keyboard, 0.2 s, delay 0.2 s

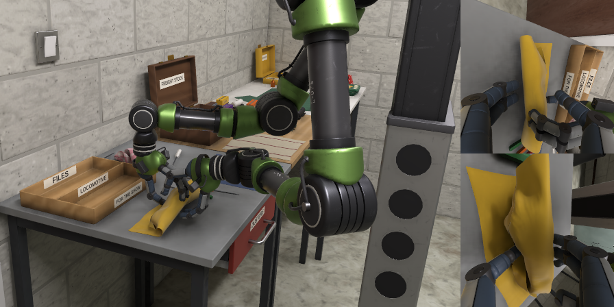R -119 541 1170, 61 76 -24, 70 -65 -28, 41, tips 0 -29 144, 12 29 146, -12 29 146. L -109 517 1106, -60 77 23, -72 -64 27, 56, tips 0 37 145, 12 -36 146, -12 -36 146. Base. Camera 1381, 2 33 94, 100 -5 0

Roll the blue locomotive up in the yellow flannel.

R> x14 L> a2 f4 w2
